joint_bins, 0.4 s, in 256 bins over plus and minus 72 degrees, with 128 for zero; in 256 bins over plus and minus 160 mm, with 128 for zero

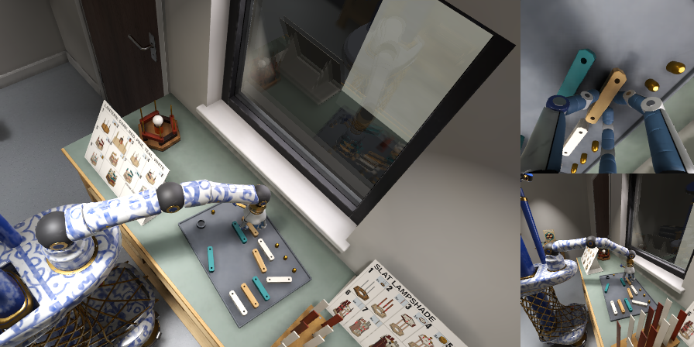R joints 25 74 -4 40 4 65 -20, 638 -285 30, 1 0 -100, 99 -14 1, 23, tips 0 -22 147, 14 10 145, -15 10 145. Torso joints 587. Base. Camera 60 -632 1423, 47 30 -83, 71 -69 15

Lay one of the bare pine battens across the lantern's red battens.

128 126 128 129 128 129 128 14 128 128 128 128 128 128 128 128 128 128 128 128 128
